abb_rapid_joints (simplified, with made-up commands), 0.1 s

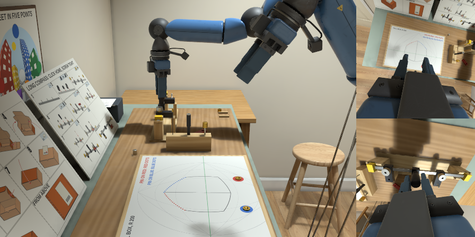R joints 5 43 50 0 -93 -21, 670 -262 142, 0 0 -100, 29 -96 0, 29. L joints 10 -1 145 6 -108 -6, 458 257 320, 59 0 -81, 0 -100 0, 40. Torso joints 826. Base. Camera 574 1010 475, 3 -95 -32, -100 -3 -1
T_ROB_R: MoveAbsJ [4.5,42.6,50.0,0.1,-92.6,-21.5], v10, fine, tool0;
T_ROB_R: g_MoveTo 29.1;
T_ROB_L: MoveAbsJ [9.6,-1.0,144.6,5.9,-107.7,-5.7], v10, fine, tool0;
T_ROB_L: g_MoveTo 39.7;
Set_torso [826.0];
Set_base [0.0,0.0,0.0];

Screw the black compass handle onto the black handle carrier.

T_ROB_R: MoveAbsJ [4.5,42.6,49.8,0.1,-92.5,-50.5], v10, fine, tool0;
Set_base [0.2,0.0,0.0];
